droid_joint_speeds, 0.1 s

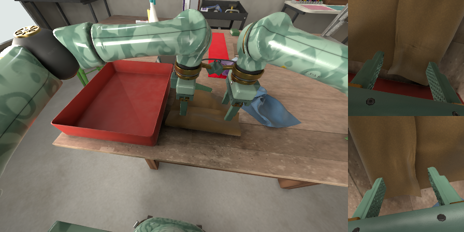R joints 111 34 -81 104 135 -122 23, 541 -132 60, -1 0 -100, 100 0 -1, 66. L joints 117 14 -88 92 133 -114 25, 543 15 61, 1 0 -100, -100 1 -1, 66. Torso joints 125. Base. Head 8 52. Camera 248 10 365, 61 9 -79, 14 -99 0

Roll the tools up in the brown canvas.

[0.00, 0.02, -0.01, 0.13, -0.05, 0.05, 0.08, 0.35, 0.02, 0.00, -0.01, 0.07, 0.01, 0.02, 0.06, 0.35, 0.000, 0.000, 0.000, 0.00, 0.00, 0.00]
